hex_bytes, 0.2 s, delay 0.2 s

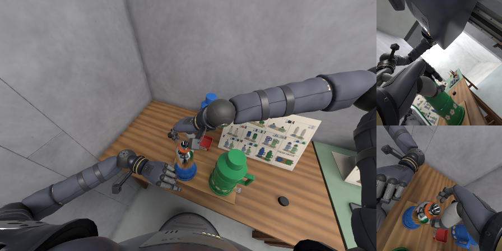R -15 416 275, 0 100 0, -85 0 52, 58, tips 15 10 124, 24 82 125, 6 83 125, -10 40 66, -21 39 59. L -42 486 126, 79 58 -21, -47 79 39, 2, tips 15 -35 125, 16 -59 126, 6 -44 74, -10 -40 66, -21 -39 59. Base. Camera 1481, 0 76 66, 100 0 0

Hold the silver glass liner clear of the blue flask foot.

80080583B80080080089D80180E7FA7FE7EC8008007E77FA800800800800800800800800800800800800FA5800800800800800800800800800800800800800800800800800800
